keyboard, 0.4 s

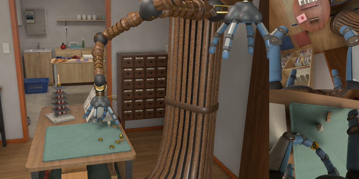R -228 666 1714, 0 100 1, -40 0 -92, 21, tips 0 -20 163, 129 0 171, 0 21 163, -131 0 170. L 393 114 1006, 0 100 0, -72 0 70, 195, tips 0 110 179, 110 0 179, 0 -110 179, -110 0 179. Base. Camera 721, 0 25 97, 100 -1 0

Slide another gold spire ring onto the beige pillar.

R> a7 r8 s1 x14 ring 1 0 0
